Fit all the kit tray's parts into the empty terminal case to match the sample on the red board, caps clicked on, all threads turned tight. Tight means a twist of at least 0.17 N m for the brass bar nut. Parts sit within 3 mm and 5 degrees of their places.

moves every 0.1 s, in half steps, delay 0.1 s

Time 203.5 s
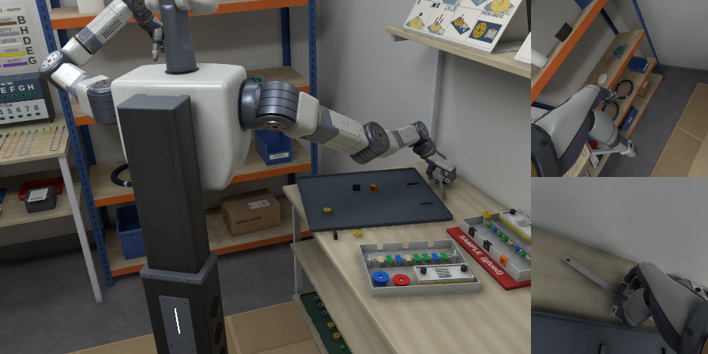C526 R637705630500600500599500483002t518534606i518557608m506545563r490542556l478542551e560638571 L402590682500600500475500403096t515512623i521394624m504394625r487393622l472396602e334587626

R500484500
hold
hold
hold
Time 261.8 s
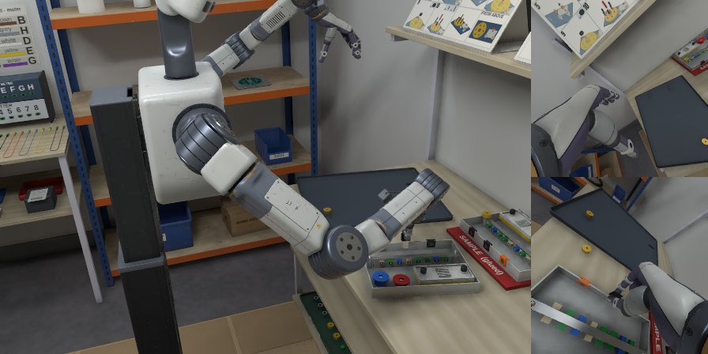C526 R581691535501600500499500600000t515536624i516556625m507545563r490543556l478542551e524650458 L549590631500600500403500477096t515512623i521394624m504394625r487393622l472396602e467587665

hold
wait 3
R500502500501504502500
R500506500505508502500
R500508500505510502500
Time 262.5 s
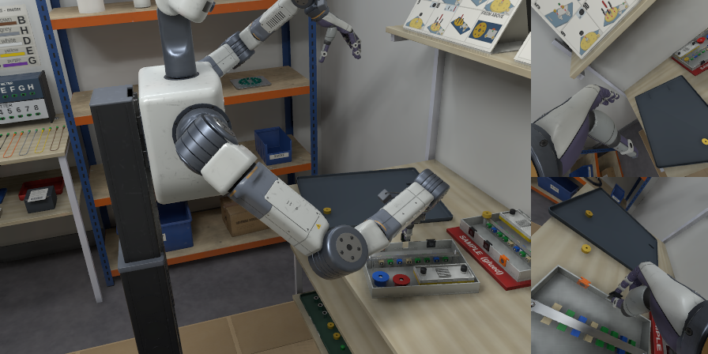C526 R581692535500600500501500600000t515536624i516556625m507545563r490543556l478542551e524650458 L549590631500600500403500477096t515512623i521394624m504394625r487393622l472396602e467587665

R502508499
R502506499
R500506500
R498508501
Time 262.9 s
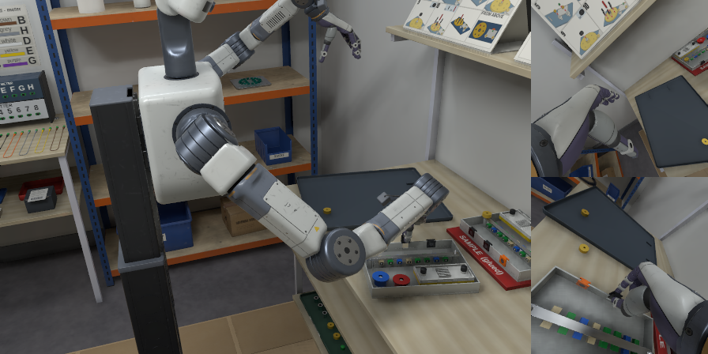C526 R582693535500600502504498600000t515536624i516556625m507545563r490543556l478542551e522651458 L548590631500600500403500477096t515512623i521394624m504394625r487393622l472396602e467587665

R500510500
R500512500
R500512500
R500512500
